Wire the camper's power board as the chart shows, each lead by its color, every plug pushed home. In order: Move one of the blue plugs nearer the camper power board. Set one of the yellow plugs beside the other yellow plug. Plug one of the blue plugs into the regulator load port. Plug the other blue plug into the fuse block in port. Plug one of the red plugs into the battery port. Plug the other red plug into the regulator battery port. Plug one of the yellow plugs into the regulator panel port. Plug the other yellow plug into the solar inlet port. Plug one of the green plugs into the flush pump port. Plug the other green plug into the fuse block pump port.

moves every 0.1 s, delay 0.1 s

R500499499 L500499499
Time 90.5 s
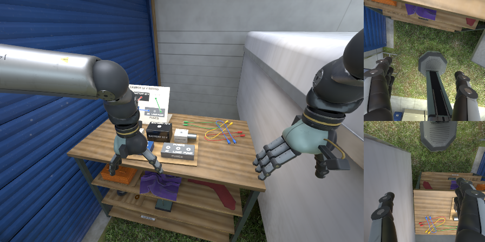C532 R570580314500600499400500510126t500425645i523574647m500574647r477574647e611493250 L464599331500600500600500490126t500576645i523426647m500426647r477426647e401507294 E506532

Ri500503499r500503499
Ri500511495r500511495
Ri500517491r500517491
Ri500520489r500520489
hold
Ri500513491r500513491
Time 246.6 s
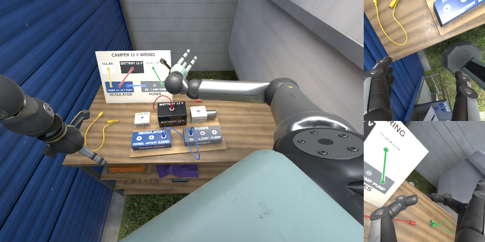C552 R496615418508538592560424526023t500479629i523603629m500519631r477603629e576586341 L417617305491598515589515457126t500576645i523426647m500426647r477426647e387506243 E469552

R512520520487502478500
R516523516484500480500
R519524512482499482500
R521525508481498485500
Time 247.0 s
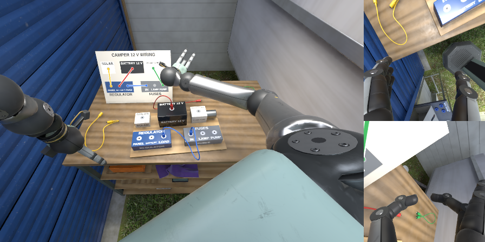C552 R502624427525551582534416542023t500479629i523603629m500519631r477603629e567598337 L417617305491598515589515457126t500576645i523426647m500426647r477426647e387506243 E469552

R522527505480497486500
R521529502479496486500
R520530498478495486500
R518531494478495486500
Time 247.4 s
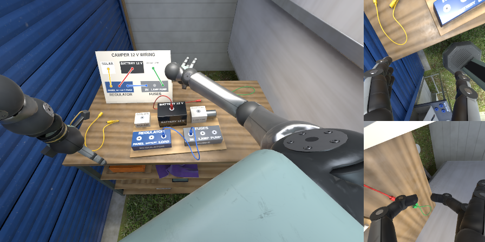C552 R510636429533566567516426565023t500479629i523603629m500519631r477603629e561604334 L417617305491598515589515457126t500576645i523426647m500426647r477426647e387506243 E469552

R516532490478494487500
R516532487478493488500
R515531484478493489500
R512528484480494490500
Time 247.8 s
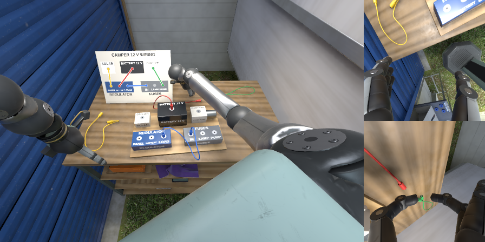C552 R519651425542578546495451587023t500479629i523603629m500520631r477603629e554608332 L417617305491598515589515457126t500576645i523426647m500426647r477426647e387506243 E469552

R510522487484495492500
R507516490488496494500
R504507495
R501501498498500499500
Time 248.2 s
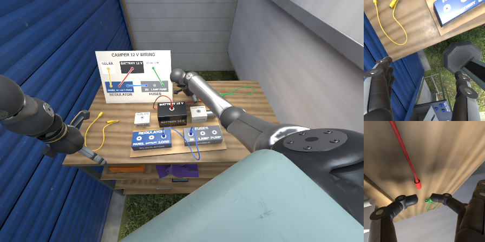C552 R524662419550582529483477596023t500479629i523603629m500520631r477603629e548608332 L417617305491598515589515457126t500576645i523426647m500426647r477426647e387506243 E469552

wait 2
R500499498
hold
R501500499
R504504500
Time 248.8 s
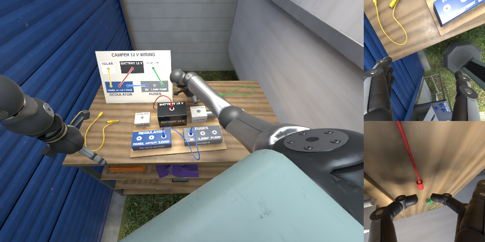C552 R524662419550582528483478596023t500479629i523603629m500520631r477603629e547608332 L417617305491598515589515457126t500576645i523426647m500426647r477426647e387506243 E469552

R508510500499500500500
R507513499
R503514499
R501513499
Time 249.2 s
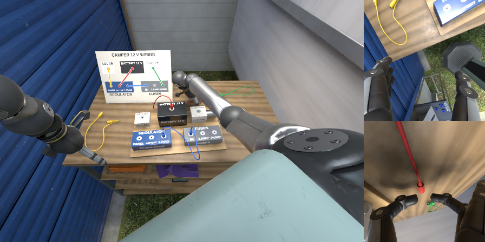C552 R526667420551582527483479596023t500479629i523603629m500520631r477603629e548608332 L417617305491598515589515457126t500576645i523426647m500426647r477426647e387506243 E469552

R500510499
R499507498
R500506498
hold
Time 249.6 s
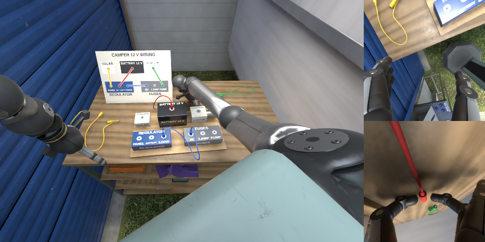C552 R526671420551582527483479596023t500479628i523603629m500520631r477603629e547607333 L417617305491598515589515457126t500576645i523426647m500426647r477426647e387506243 E469552

hold
R500504499
Rt500499502
Rt500501501m500498499
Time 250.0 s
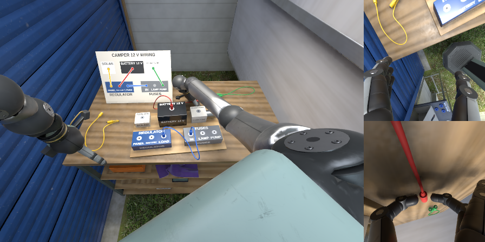C552 R526672420551582527483479596022t500480628i523603629m500520631r477603629e547607333 L417617306491598515589515457126t500576645i523426647m500426647r477426647e387506244 E469552

R500502499t500504501m500494499
hold
R500501499t500504501m500495500
Rt500503501m500495500
